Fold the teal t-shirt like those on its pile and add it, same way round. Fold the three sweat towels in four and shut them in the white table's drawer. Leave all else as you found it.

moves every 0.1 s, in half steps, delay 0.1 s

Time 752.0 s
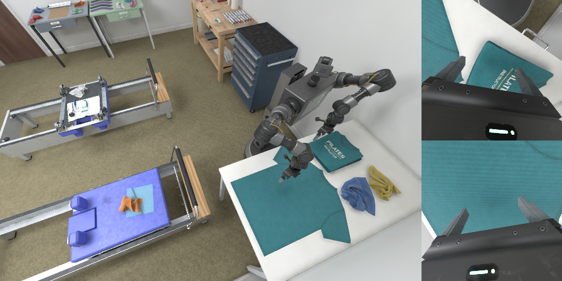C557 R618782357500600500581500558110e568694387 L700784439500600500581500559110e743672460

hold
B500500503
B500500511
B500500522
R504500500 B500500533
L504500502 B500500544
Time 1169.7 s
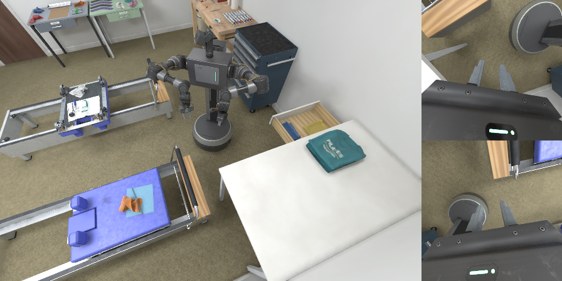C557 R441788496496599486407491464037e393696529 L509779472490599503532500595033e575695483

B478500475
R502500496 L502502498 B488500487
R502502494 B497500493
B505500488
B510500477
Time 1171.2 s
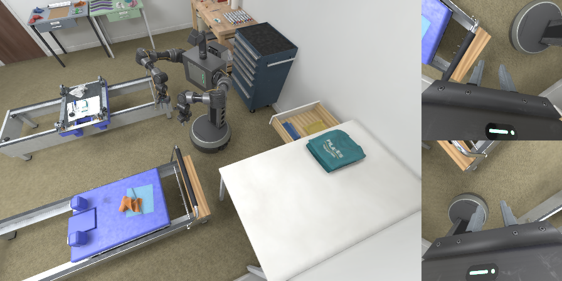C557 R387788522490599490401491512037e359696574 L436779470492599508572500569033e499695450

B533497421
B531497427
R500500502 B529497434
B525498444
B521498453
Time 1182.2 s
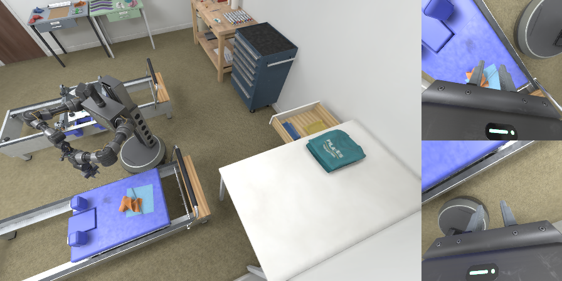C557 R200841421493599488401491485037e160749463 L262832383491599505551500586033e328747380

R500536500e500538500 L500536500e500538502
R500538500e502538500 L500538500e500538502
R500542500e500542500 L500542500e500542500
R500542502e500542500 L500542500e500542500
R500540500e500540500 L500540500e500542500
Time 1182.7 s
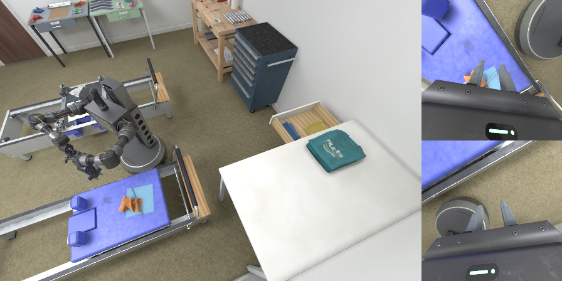C557 R200851421493599488401491485037e160759463 L262842383491599505552500586033e328757380

R500542500e500542500 L500542500e500542500
R500542500e500542500 L500542500e500542500
R500542500e500542500 L500542500e500542500
R500538500e500540500 L500538500e500540500
R500534500e500536502 L500534502e502536502
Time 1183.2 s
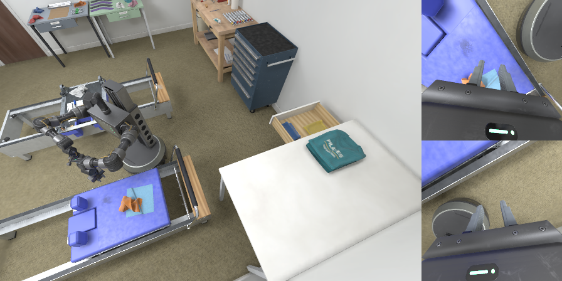C557 R200862421493599488401491485037e160770463 L261853383491599505551500586033e328768380

R500526502e502530504 L500526500e502530504
R500516502e502520502 L500516500e502520502
R500508500 L500508500
hold
hold
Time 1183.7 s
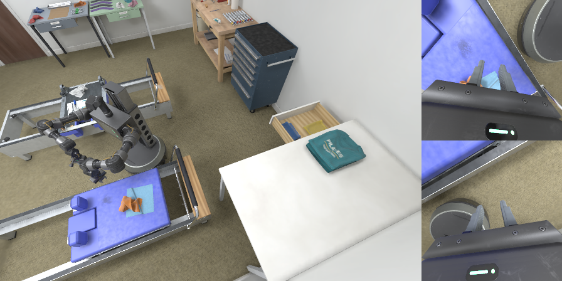C557 R200868421493599488401491485037e160776463 L261859383490599505551500586033e328775380

hold
hold
L514502490
L530504478498498498500
L550504464496496498500
L562506456494494496500
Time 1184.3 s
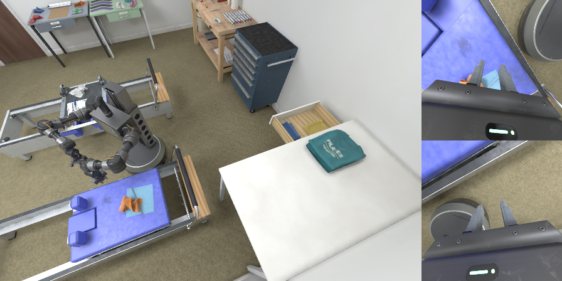C557 R200868421493599488401491485037e160776463 L264860381491599505551500586033e330775380

L570506450492494496500
L572508448492496496500
L570508450494496496500
L570508450494494496500e548506510
L568506450494494496500e544504512
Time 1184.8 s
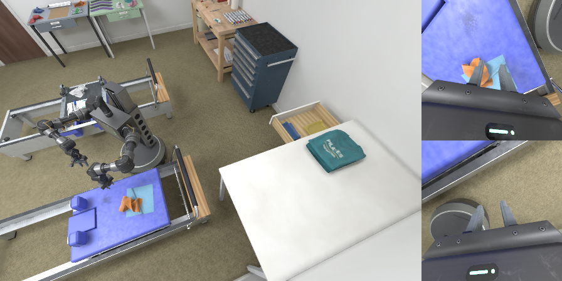C557 R200868421493599488401491485037e160776463 L282861369494600499547504588033e344778381

L568506450494496496500
L570506450494496496500
L570506450492494496500
L570506450492494496500
L566506452494496496500
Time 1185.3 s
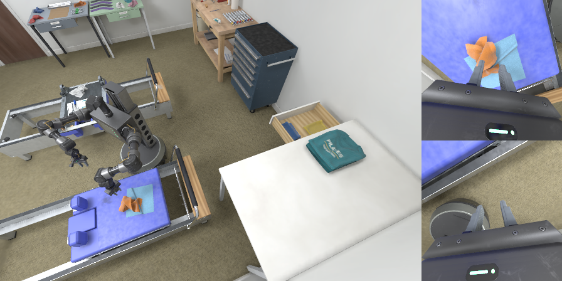C557 R200868421493599488401491485037e160776463 L300863356497600494543507590033e356781384

L556506460496496496500
L540504470496496496500
L520500484
hold
L500500500
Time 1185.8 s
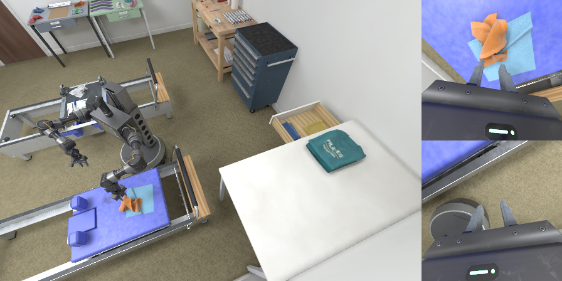C557 R200868421493599488401491485037e160776463 L313864347500600490541509591033e362783386

hold
hold
L500500502500492502500e504496502
L500502504500484504500e508498504
L500504506498474508500
L500506506498468510500
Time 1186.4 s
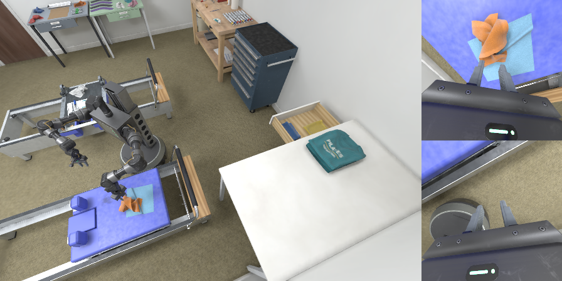C557 R200868421493599488401491485037e160776463 L313864347500599490535510593033e363783386

L502504506500464510500
L502506508500464510500
L502506508500464510500
L502506508498464510500
L502506508498462510500
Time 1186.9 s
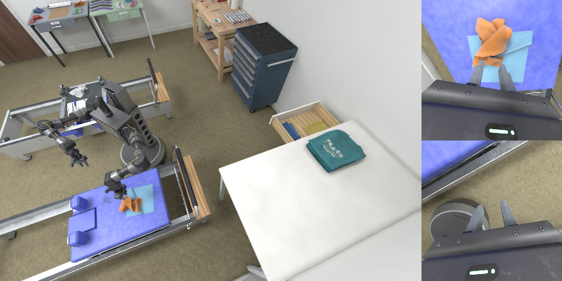C557 R200868421493599488401491485037e160776463 L313866349494599488504512599033e368786388

L500508508500464510500
L500508508500464512500
L502508508500464512500
L502508508500462510500e520504510
L502506508500464510500e514504508
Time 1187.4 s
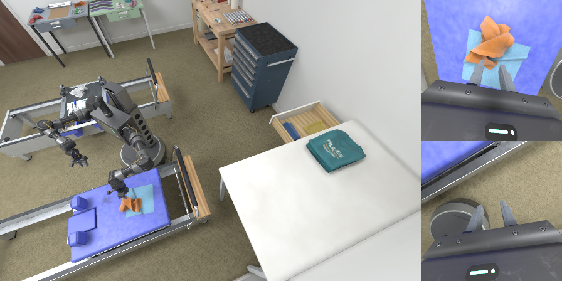C557 R200868421493599488401491485037e160776463 L313868351489598485471512595033e373790390

L500506508498464510500
L502510508498464510500
L502510508500464510500
L502508508500464510500
L502508508500464510500
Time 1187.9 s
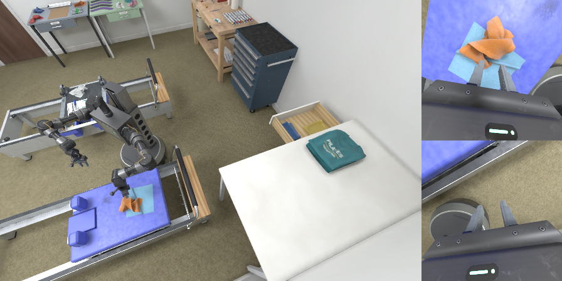C557 R200868421493599488401491485037e160776463 L314870353486597480440508580033e377793392

L502508508500464510500
L502510508500464510500
L502510508498464512500
L502510510498464514500
L502508510500466516500
